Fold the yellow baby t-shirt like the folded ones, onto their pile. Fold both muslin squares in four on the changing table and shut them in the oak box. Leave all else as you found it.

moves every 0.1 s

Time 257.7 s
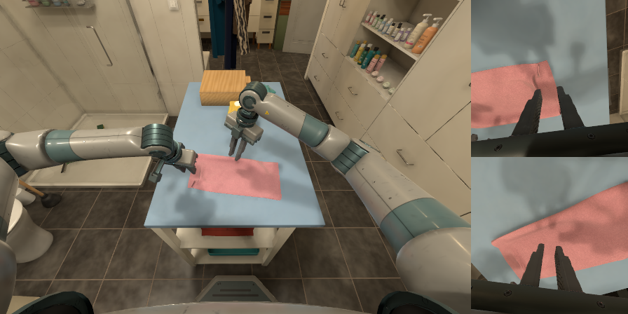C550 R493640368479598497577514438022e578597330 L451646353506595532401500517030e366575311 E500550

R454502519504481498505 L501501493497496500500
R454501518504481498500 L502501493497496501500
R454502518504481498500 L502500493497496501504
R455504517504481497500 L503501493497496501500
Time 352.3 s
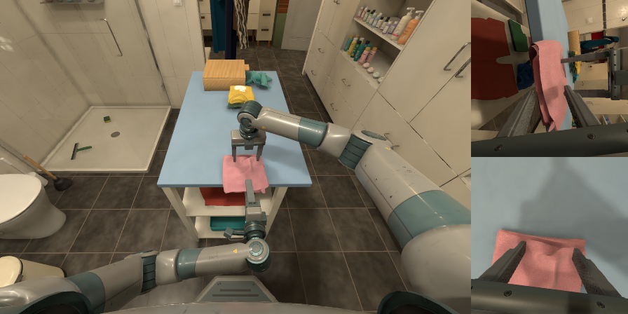C550 R508658379500599511600500506092e583592331 L509660345494524597499403524059e429653270 E500550

hold
L500499500500500500496
hold
L499499499500500500496
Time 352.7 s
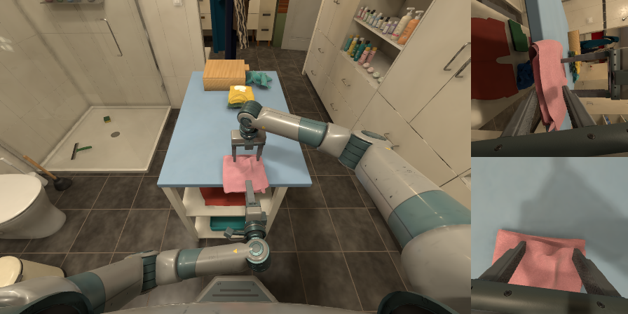C550 R508658379500599511600500506092e583592331 L509660345494524597499403524051e429653270 E500550

hold
L500499499500500500496
hold
L500500499500500500496
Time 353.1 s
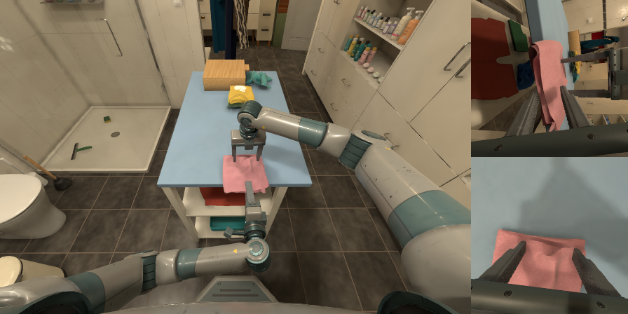C550 R508658379500599511600500506092e583592331 L509660345494524597499403524043e429653270 E500550

hold
L500499499500500500496
hold
L500499499500500500496
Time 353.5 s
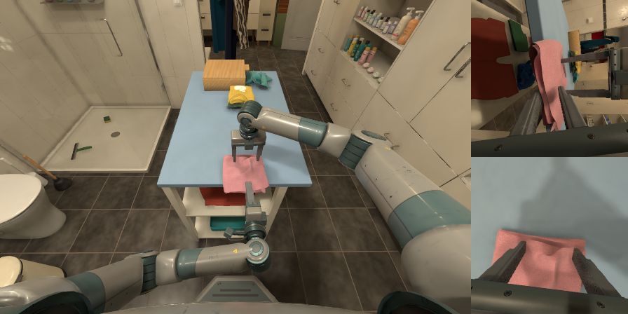C550 R508658379500599511600500506092e583592331 L509660345494524597499403524035e429653270 E500550

hold
L499499499500500500496
hold
L499499500501500500496
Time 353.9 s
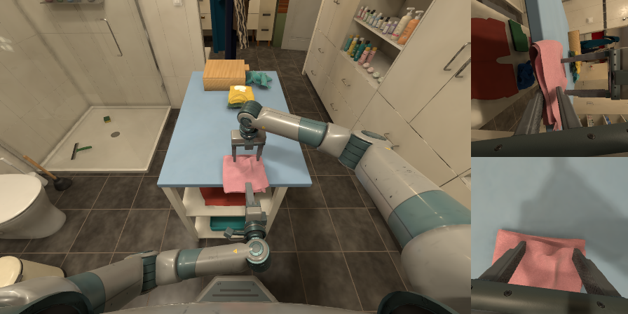C550 R508658379500599511600500506092e583592331 L509660345494524597499403524027e429653269 E500550

hold
L500500500500500500496
L500499499
L500499499500500500496
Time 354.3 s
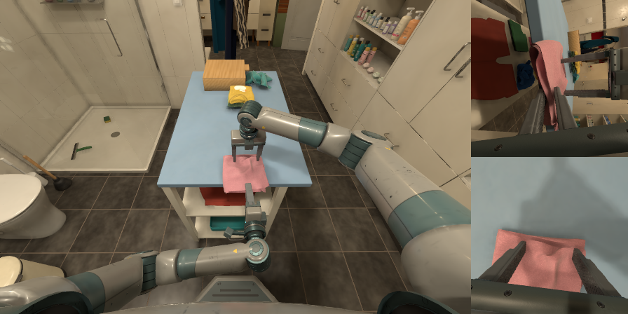C550 R508658379500599511600500506092e583592331 L509660345494524597499403524019e429653270 E500550

hold
L500500499500500500496
hold
L500500499500500500497
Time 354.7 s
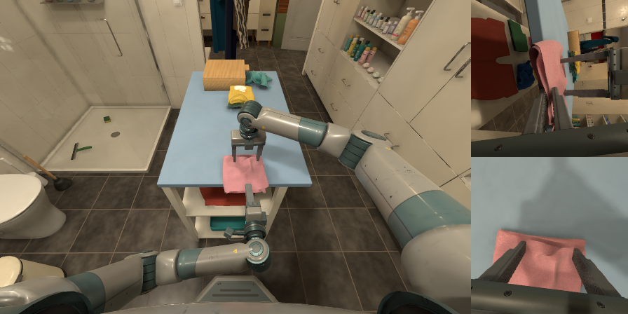C550 R508658379500599511600500506092e583592331 L509660345494524597499403524011e429653269 E500550

hold
L499500499500500500497
hold
hold
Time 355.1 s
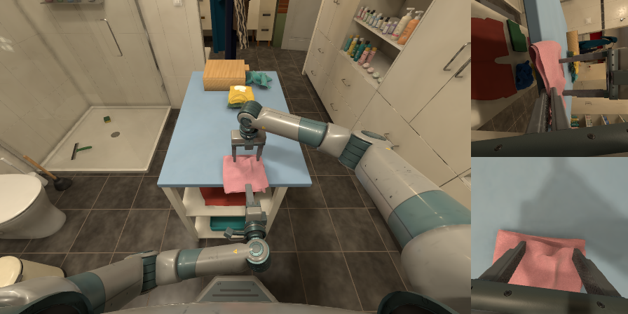C550 R508658379500599511600500506092e583592332 L509660345495523597499403523006e429653270 E500550

hold
hold
R502490501501502500496 L499500499
R506479503502503500500 L499498499
R510469506503504501496 L499495500
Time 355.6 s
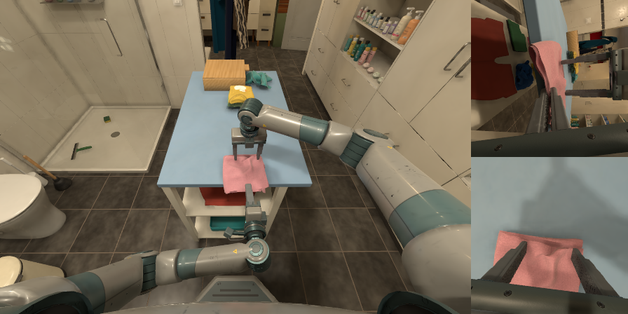C550 R509655379500599512600499504084e584591332 L509659345495523597499403523006e429653269 E500550

R514466506503504501500 L499492500e500498506
R517468506503504503500 L499487501498501500506e498497509
R521470507504504504504 L498483502497502500500e497496510
R526473507505503506500 L497479503497503500500e495495511
